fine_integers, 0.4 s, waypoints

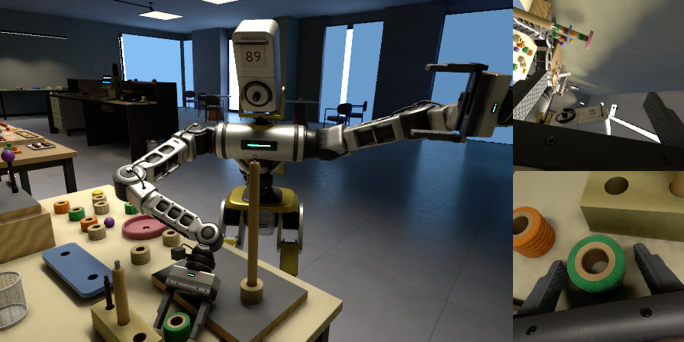R 577 -124 22, 74 -18 -64, -23 -97 0, 78. L 480 343 499, -1 -100 2, 14 2 99, 110. Base. Camera 1105 89 533, -96 -9 -28, -10 99 2
57666,-12449,2225,27439,-3235,12763,7796,47960,34294,49919,15492,988,-1150,11000,0,0,0

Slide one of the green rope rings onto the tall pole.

57639,-12444,2217,27443,-3236,12767,4360,47964,34299,49911,15490,989,-1151,11000,-2,4,3
